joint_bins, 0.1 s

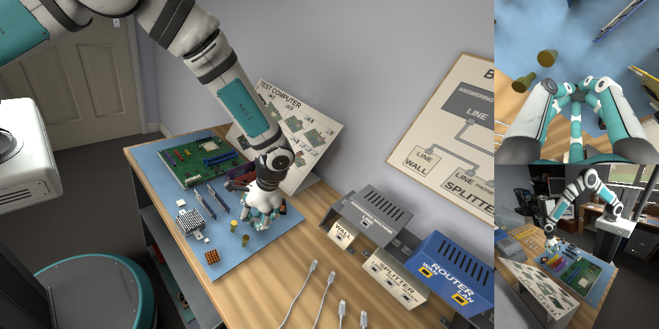R joints 31 48 90 0 41 -25, 566 -299 34, 0 0 -100, 100 -9 0, 26, tips 0 -17 146, 20 -8 147, 13 18 147, -15 18 147, -17 -7 145. Torso joints 671. Base. Camera 206 -556 581, 57 54 -62, 77 -62 17

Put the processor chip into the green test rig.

128 123 129 128 131 128 18 128 128 128 128 128 128 128 128 128 128 128 128 128 128 128 128 128 128 128
